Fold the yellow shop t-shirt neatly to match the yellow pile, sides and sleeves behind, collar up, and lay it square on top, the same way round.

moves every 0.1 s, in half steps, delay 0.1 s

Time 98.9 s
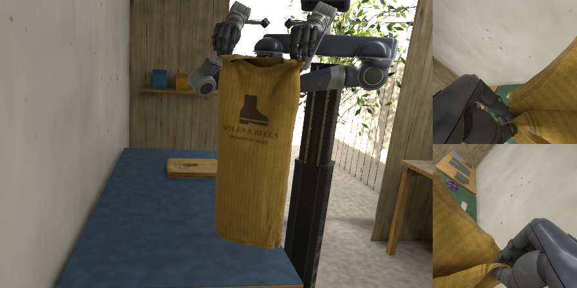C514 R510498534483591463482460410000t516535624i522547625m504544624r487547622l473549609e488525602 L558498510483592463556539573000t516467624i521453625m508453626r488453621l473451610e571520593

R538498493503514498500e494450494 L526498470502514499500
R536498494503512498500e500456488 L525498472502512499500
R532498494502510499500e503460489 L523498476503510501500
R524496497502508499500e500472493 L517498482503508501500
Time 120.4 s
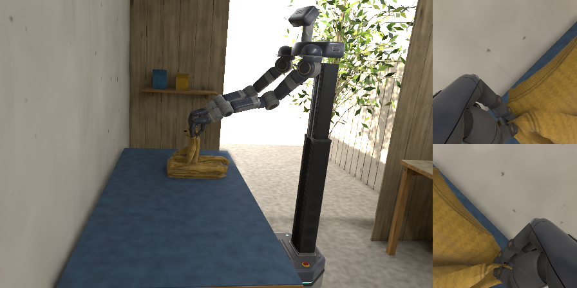C514 R471611780469595496410470468000t516535623i522547625m504544624r487547622l473549609e563560849 L476612725469595496595531491000t517467624i521453625m508453626r488453621l473451610e585559757

R525520503e519516500 L524520501
R519514500e513512499 L519516500
R513510501e507506500 L513510499
Re502500499 L509504499
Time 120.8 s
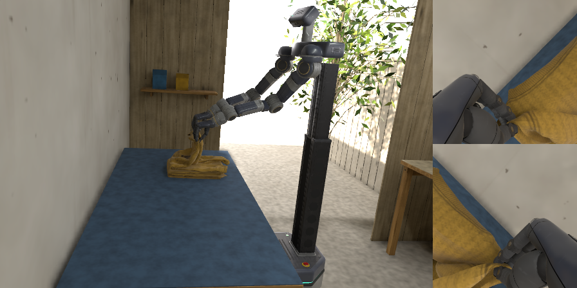C514 R476616781469595496410470468000t516535623i522547625m504544624r487547622l473549609e568564849 L481616726469595496595531491000t517467624i521453625m508453626r488453621l473451610e590563757

R504500500
hold
hold
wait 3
Le501510487
